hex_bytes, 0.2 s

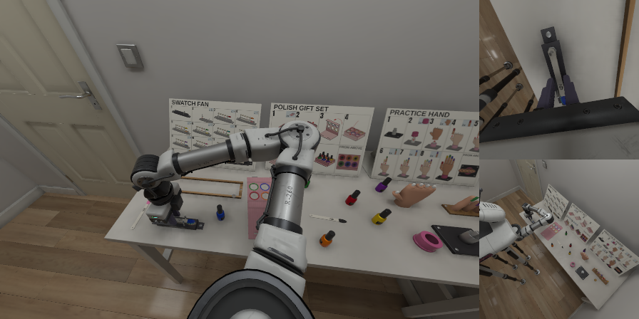R -218 503 267, 0 100 0, 11 0 99, 18. Base. Camera 545, 0 67 74, 100 0 0

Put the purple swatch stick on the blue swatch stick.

81B8236657C5825839D5D800800800
